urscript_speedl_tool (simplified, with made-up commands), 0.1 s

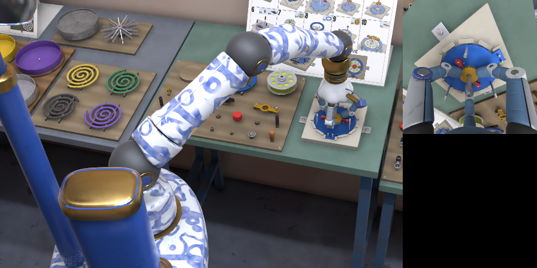R 228 1298 1295, 1 100 0, -99 1 -12, 28, tips 0 -24 133, 19 10 133, -19 10 133. Base. Camera 1317, -7 71 70, 99 10 0

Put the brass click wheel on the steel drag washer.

speedl(in_tool([0.000, 0.000, 0.000, 0.00, 0.00, 0.00]), a=5)
rq_move(208)
set_thumb([0.000, -0.020, 0.010])
set_index([0.020, 0.010, 0.010])
set_middle([-0.025, 0.010, 0.010])
set_base([0.000, 0.000, 0.00])
